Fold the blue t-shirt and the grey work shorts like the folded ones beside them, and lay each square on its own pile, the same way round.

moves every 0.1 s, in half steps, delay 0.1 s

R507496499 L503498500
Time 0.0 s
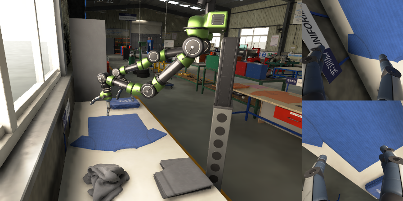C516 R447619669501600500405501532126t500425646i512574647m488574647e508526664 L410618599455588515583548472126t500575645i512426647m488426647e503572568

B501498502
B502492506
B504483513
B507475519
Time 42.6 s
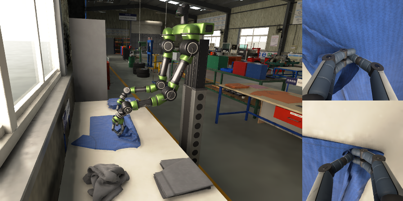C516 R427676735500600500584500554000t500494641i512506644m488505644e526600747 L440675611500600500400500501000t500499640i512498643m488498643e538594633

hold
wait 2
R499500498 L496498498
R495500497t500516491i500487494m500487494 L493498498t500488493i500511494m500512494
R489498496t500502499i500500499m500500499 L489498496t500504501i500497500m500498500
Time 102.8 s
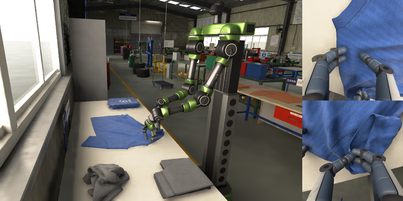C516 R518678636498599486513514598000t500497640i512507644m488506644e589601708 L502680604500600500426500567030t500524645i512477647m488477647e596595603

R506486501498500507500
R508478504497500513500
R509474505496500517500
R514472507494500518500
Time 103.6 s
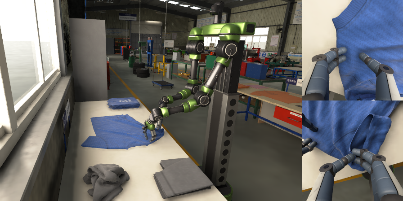C516 R521671637482597481510521597000t500497640i512507644m488506644e600601715 L502680604500600500426500567030t500524645i512477647m488477647e596595603

R524478514494500521500 Lm500498500
R527480514492500519500
R527482514494500518500
R526486515494500515500i500481491 Li500499501
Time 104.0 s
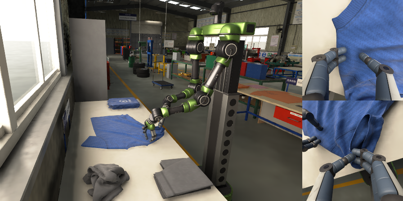C516 R524667639472593478507525597000t500497640i512507644m488506644e607600721 L502680604500600500426500567030t500524645i512477646m488477646e596595603

R523490515496500514500
R516494510
hold
R504498502500500503500 Lm500499501
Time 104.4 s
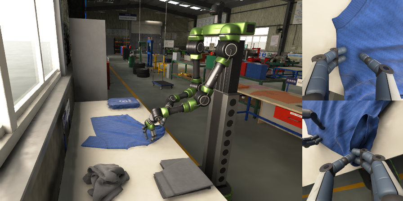C516 R527666641467591476506527596000t500497640i512506644m488506644e611599725 L502680604500600500426500567030t500524645i512477647m488477646e596595603

hold
Rm500481490
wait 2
R507500502498500504500
R512500505499498508500 Lm500499500
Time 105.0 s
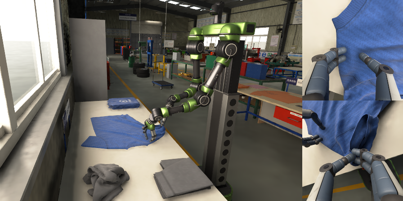C516 R527666641466591476506527596000t500497640i512506644m488506644e611599725 L502680604500600500426500567030t500524645i512477647m488477647e596595603

R518500509497496513500
R520502512498494517500
R523502512497494518500
R526504512498494520500
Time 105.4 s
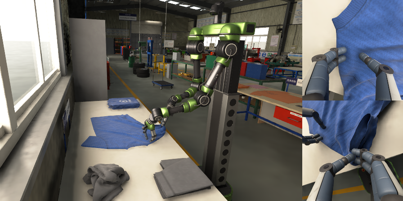C516 R529666642462589475502529596000t500497640i512506644m488506645e614599728 L502680604500600500426500567030t500524645i512477647m488477646e596595603

R527504514498494523500 Li500500501
R527504514498494523500
R528506516498494525500
R528508516498492525500 Lm500500501
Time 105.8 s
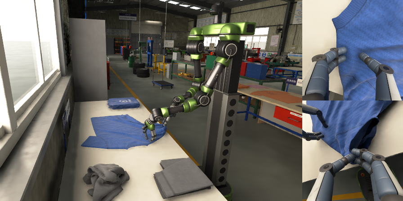C516 R533667644451583472495530595000t500497640i512506644m488506645e618596734 L502680604500600500426500567030t500524645i512477647m488477646e596595603

R527510514498492525500
R527512514496492524500
R526512512496494524500 Li500499500
R524514514498494523500
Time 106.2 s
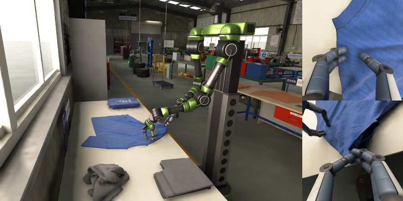C516 R537668646442575468487530594000t500497640i512506644m488506645e620595738 L502679604500600499426500567030t500524645i512477647m488477647e595594603

R523514512499494521500
R522514511498494520500
R519514510500496518500
R516512510500496516500t500520488
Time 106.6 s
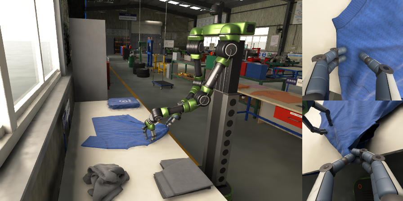C516 R540670648435568465480530593000t500497640i512506644m488506645e620594742 L502680604500600500426500567030t500524645i512477647m488477647e595594603

R511508507499498511500
Lm500499500
hold
hold
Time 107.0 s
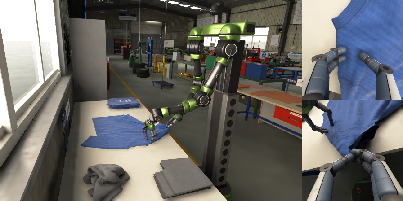C516 R542672649432564464477529593000t500497640i512506644m488506645e619593743 L502680604500600500426500567030t500524645i512477647m488477647e595594603

hold
Lt500501500
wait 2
R503502500
R504508502
R504512502
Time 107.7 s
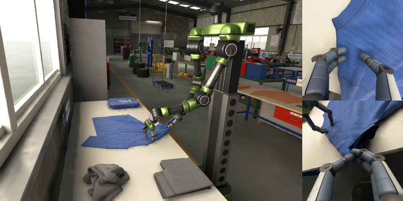C516 R542672649432563464477529593000t500497640i512506644m488506645e619594742 L502680604500600500426500567030t500524645i512477647m488477647e595594603

R505516503
R507518502 Lm500501500
R507520502 Lm500501500
R507518502 Lm500500501
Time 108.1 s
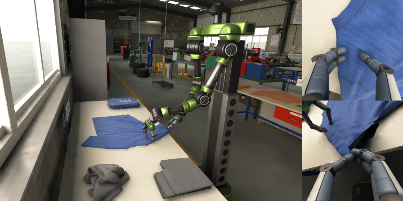C516 R542675650432563464478529593000t500497640i512506644m488506645e618594742 L502680604500600500426500567030t500524645i512477646m488477647e595594603

R507516502t500519488 Lm500499500
R508510504t500512493i500488494m500487493 Lt500500501i500500501m500499500
R508506504t500498501i500500499m500499499
R509500505t500485505i500511502m500511502
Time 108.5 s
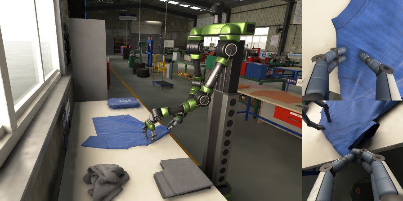C516 R543677650432563464477529593000t500497641i512506644m488507645e618594742 L502680604500600500426500567030t500524646i512477647m488477646e595594603

R509500505i500510502m500509502
R509498505t500481504i500515502m500514502
R509498505t500493501i500506501m500506500 Lm500500501
R509500505t500493500i500508500m500508500
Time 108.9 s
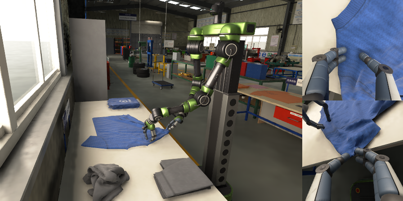C516 R544677651432563464477529593022t500480646i512519646m488518647e618594743 L502680604500600500426500567030t500524646i512477647m488477646e595594603

R511500504502500499500i500504500 L503502500t500500499
R514496504503500495500 L503494500500498500500
R515490506505500491500 L503486500500494500500
R519486508506502485500 L503474500500492500500i500500499
